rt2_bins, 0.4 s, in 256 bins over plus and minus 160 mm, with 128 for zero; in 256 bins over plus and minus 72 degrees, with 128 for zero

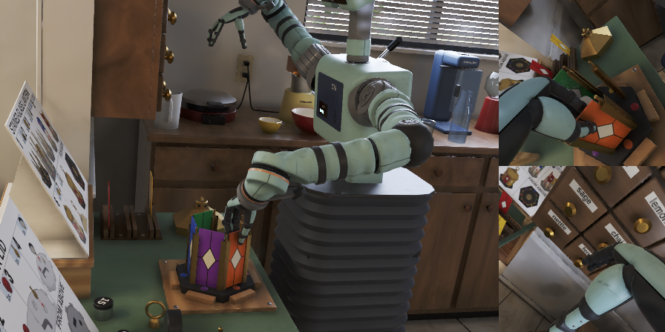R 346 -226 448, 0 0 -100, 100 0 0, 81, tips 13 -10 103, 18 89 104, 3 90 105. L 437 452 137, -3 -2 -100, -37 93 0, 2, tips 13 -33 104, 18 -48 105, 3 -46 104. Base. Camera 745 1551 649, -26 -92 -30, -96 24 11

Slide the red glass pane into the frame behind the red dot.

0 128 128 128 128 128 128 0 128 128 128 128 128 128 128 128 128 129 127 146 128 128 129 200 128 134 128 128 123 128 128 123 128 128 128 128
